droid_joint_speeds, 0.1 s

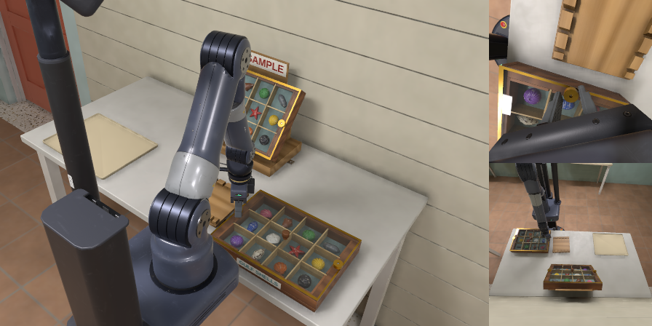R joints -14 44 114 0 22 -112, 384 80 868, 0 0 -100, 81 58 0, 33. Torso joints 575. Base. Camera -450 -535 1840, 64 46 -61, 60 -80 3

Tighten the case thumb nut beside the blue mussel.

[0.02, 0.01, -0.01, -0.01, 0.01, -2.02, 0.70, 0.000, 0.000, 0.000, 0.00]
